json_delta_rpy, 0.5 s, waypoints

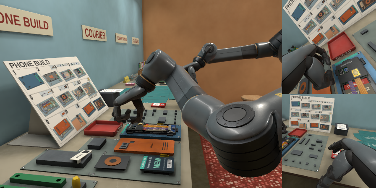R 455 -326 910, 4 52 -85, 100 -8 0, 96, tips 17 -13 122, 29 106 123, 6 107 125, -18 107 121. L 615 42 848, 0 3 -100, -97 -24 -1, 5, tips 18 -30 107, 25 -59 108, 6 -44 74, -13 -40 66. Base. Camera 404 633 1083, 26 -94 -21, -97 -26 -3

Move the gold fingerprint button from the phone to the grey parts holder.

{"right": {"position": {"x": -0.1, "y": -0.1, "z": 0.0}, "thumb": {"thumb_x": -0.1, "thumb_y": 0.1, "thumb_z": 0.0}, "index": {"index_x": 0.0, "index_y": -0.1, "index_z": 0.0}, "ring": {"ring_x": 0.0, "ring_y": -0.1, "ring_z": 0.0}}, "left": {"position": {"x": -25.2, "y": -60.6, "z": -11.0}, "rotation": {"roll": -1.9, "pitch": 0.4, "yaw": -0.1}, "grip": 0.04, "thumb": {"thumb_x": -0.9, "thumb_y": -1.8, "thumb_z": 0.8}, "index": {"index_x": -0.1, "index_y": -0.9, "index_z": 0.7}, "middle": {"middle_x": 0.0, "middle_y": 0.0, "middle_z": 0.6}, "ring": {"ring_x": 0.0, "ring_y": 0.0, "ring_z": 0.9}}, "base": {"forward": 0.1, "left": 0.0, "turn_left": 0.0}}
